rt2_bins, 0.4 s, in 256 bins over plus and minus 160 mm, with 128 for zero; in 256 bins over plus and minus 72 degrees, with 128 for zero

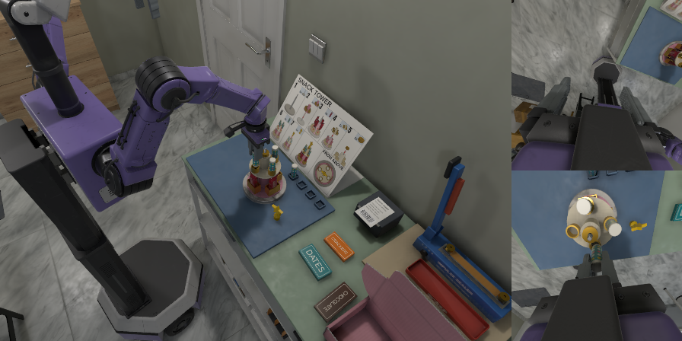R 462 -301 228, 0 -1 -100, -14 -99 1, 20. L 444 227 543, 0 0 -100, 0 -100 0, 94. Base. Camera -56 -882 1056, 43 48 -76, 74 -67 0

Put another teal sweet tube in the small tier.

0 128 129 124 128 128 128 255 128 128 128 128 128 128 0 128 128 128
